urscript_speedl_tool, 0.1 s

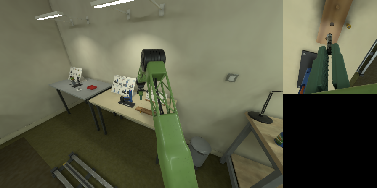R -5 610 943, 1 100 2, 5 2 -100, 9. Base. Head -14 29. Camera 761, 0 49 87, 100 0 0

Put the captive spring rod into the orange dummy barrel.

speedl(in_tool([-0.070, -0.083, -0.225, 0.05, 0.07, -1.08]), a=5)
rq_move(255)
set_base([0.000, 0.000, 0.00])
set_head([0.00, 0.00])
